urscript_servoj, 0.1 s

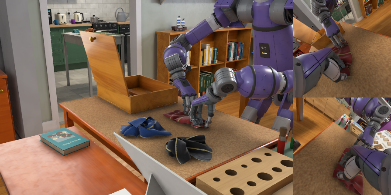R joints 63 43 -63 98 78 -55 -43, 432 -81 800, 0 0 -100, 12 99 0, 26, tips 15 27 125, 21 68 125, 4 67 126, -13 68 122. L joints 60 26 -43 80 74 -74 -61, 488 69 801, 0 -1 -100, -1 100 -1, 19, tips 15 -30 125, 21 -64 125, 4 -63 125, -13 -64 121. Torso joints 454. Base. Camera 1264 825 1239, -53 -79 -30, -83 56 -1
servoj([1.1040, 0.7420, -1.1005, 1.7103, 1.3698, -0.9677, -0.7529]) # right
rq_move(187) # right
set_thumb([0.015, 0.027, 0.125]) # right
set_index([0.021, 0.068, 0.125]) # right
set_middle([0.004, 0.067, 0.126]) # right
set_ring([-0.013, 0.068, 0.122]) # right
servoj([1.0424, 0.4502, -0.7502, 1.3883, 1.2872, -1.2918, -1.0674]) # left
rq_move(206) # left
set_thumb([0.015, -0.030, 0.125]) # left
set_index([0.021, -0.064, 0.125]) # left
set_middle([0.004, -0.063, 0.125]) # left
set_ring([-0.013, -0.064, 0.121]) # left
set_torso([0.454])
set_base([0.000, 0.000, 0.0000])

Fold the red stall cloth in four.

servoj([1.0994, 0.7372, -1.1022, 1.6996, 1.3678, -0.9625, -0.7610]) # right
set_thumb([0.015, 0.026, 0.125]) # right
servoj([1.0393, 0.4451, -0.7523, 1.3734, 1.2851, -1.2844, -1.0796]) # left
set_middle([0.004, -0.064, 0.126]) # left
set_ring([-0.013, -0.064, 0.122]) # left
